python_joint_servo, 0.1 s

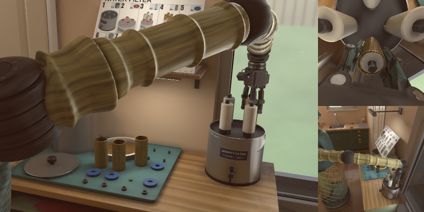R joints 110 35 40 51 -52 -74 60, 963 -501 264, 0 0 -100, 84 55 0, 48. Torso joints 727. Base. Camera -293 -593 631, 89 33 -30, 36 -93 3
arm.servo_j([1.928, 0.604, 0.706, 0.882, -0.904, -1.299, 1.045])
arm.gripper.move(0.048)
torso.move(0.727)
base.move(0.000, 0.000, 0.000)

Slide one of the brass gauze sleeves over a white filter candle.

arm.gripper.move(0.060)
